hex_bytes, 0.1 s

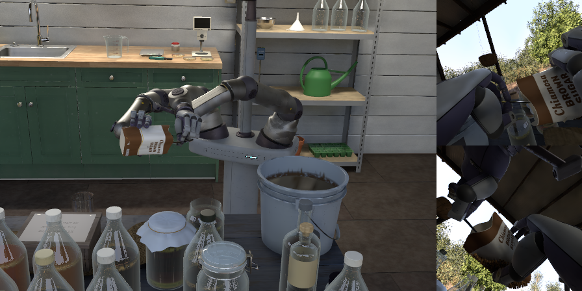R -219 538 1488, 6 11 -99, 15 -98 -10, 78, tips 18 1 137, 27 97 139, 5 93 138, -16 96 134. L -94 564 1496, -7 72 -69, -45 60 66, 0, tips 18 -41 112, 24 -58 113, 5 -37 101, -11 -28 77. Camera 856, 1 35 94, 100 -3 0

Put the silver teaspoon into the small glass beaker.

7FF80080080080080069080080080080080080080080080080080080085280E8237F78237F0FFF800800800800800800800800800800800800
